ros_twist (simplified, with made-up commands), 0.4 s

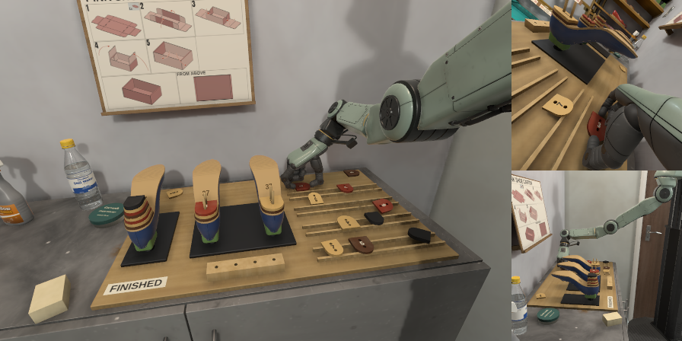R 704 -173 11, 0 0 -100, 36 93 0, 28, tips 22 24 129, 22 89 130, 8 52 89, -14 48 80. Base. Camera 144 282 423, 80 -41 -43, -47 -88 -5

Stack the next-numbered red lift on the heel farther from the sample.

twist: {linear: {x: 0.000, y: 0.000, z: 0.011}, angular: {x: 0.00, y: 0.00, z: -0.04}}
gripper: {position: 0.012}
thumb: {thumb_x: 0.002, thumb_y: 0.006, thumb_z: -0.006}
index: {index_x: 0.000, index_y: -0.007, index_z: -0.002}
middle: {middle_x: 0.000, middle_y: 0.001, middle_z: -0.012}
ring: {ring_x: 0.000, ring_y: 0.002, ring_z: -0.010}
cmd_vel: {linear: {x: 0.000, y: 0.000}, angular: {z: 0.000}}
